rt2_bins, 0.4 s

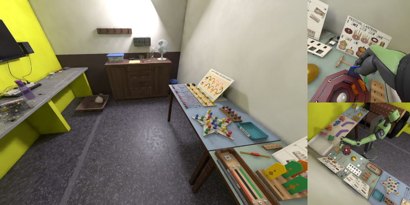R -228 -722 998, 20 -1 -98, 18 -98 5, 0, tips 16 39 125, 25 52 126, 6 54 125, -10 44 56. Base. Camera 137 8 1484, 81 8 -58, 10 -99 0

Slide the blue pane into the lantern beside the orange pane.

0 128 128 98 128 128 128 255 128 128 128 128 128 128 128 128 128 128 128 128 128 128 128
